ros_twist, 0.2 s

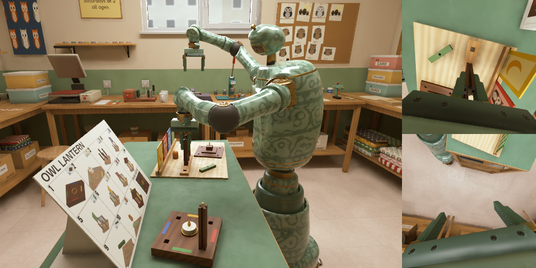R 505 -341 396, 1 2 -100, 82 57 2, 110. L 464 232 107, 0 0 -100, 100 6 0, 17. Base. Camera 289 1186 481, 11 -94 -31, -99 -11 0

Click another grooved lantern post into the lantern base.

right_twist: {linear: {x: 0.000, y: 0.000, z: 0.000}, angular: {x: 0.00, y: 0.00, z: 0.00}}
right_gripper: {position: 0.110}
left_twist: {linear: {x: 0.002, y: 0.002, z: 0.067}, angular: {x: 0.00, y: 0.00, z: 0.00}}
left_gripper: {position: 0.000}
cmd_vel: {linear: {x: 0.000, y: 0.000}, angular: {z: 0.00}}
